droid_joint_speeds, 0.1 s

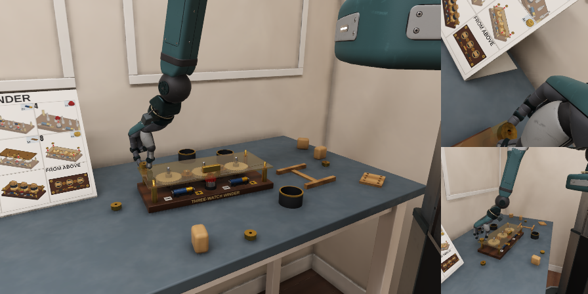R joints 22 71 95 -22 0, 592 -199 84, -1 0 -100, 93 -37 -1, 10, tips 14 30 125, 15 65 125, 7 44 63. Torso joints 907. Base. Camera 197 525 385, 23 -92 -31, -97 -25 1

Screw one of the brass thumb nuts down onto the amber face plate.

[0.00, 0.00, 0.00, 0.00, 0.00, 0.91, -0.010, -0.110, 0.020, -0.010, 0.110, 0.020, 0.000, 0.000, 0.010, 0.000, 0.000, 0.000, 0.00]
